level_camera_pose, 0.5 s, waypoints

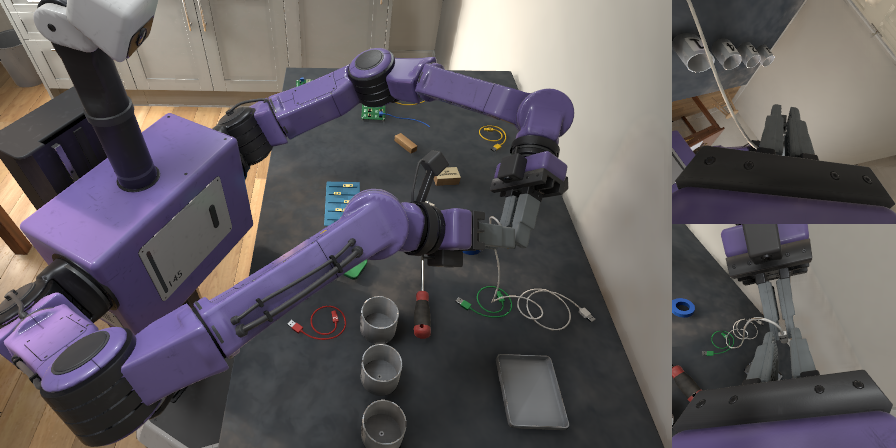R 231 513 421, 88 41 23, 47 -72 -51, 20. L 260 525 432, -32 40 -86, 47 -72 -51, 10. Base. Camera 837, 0 75 66, 100 0 0
R558628355588541523547428449020 L565631358468540414547428449010 B500500500

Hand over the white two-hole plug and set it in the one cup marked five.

R558628355588541523547428449000 L565631358468540414547428449000
